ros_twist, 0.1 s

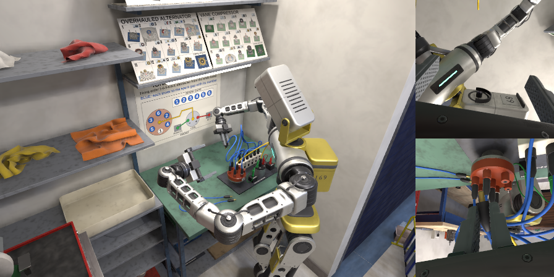R 298 -432 196, -24 70 -67, -85 -49 -20, 14. L 388 37 413, -69 -71 -13, 41 -53 74, 110. Base. Camera 342 911 1043, 4 -86 -52, -100 -5 -1

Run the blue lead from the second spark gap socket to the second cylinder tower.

right_twist: {linear: {x: -0.020, y: 0.048, z: -0.047}, angular: {x: 0.08, y: 0.27, z: 0.05}}
right_gripper: {position: 0.000}
left_twist: {linear: {x: 0.000, y: 0.000, z: 0.000}, angular: {x: 0.00, y: 0.00, z: 0.00}}
left_gripper: {position: 0.110}
cmd_vel: {linear: {x: 0.000, y: 0.000}, angular: {z: 0.00}}
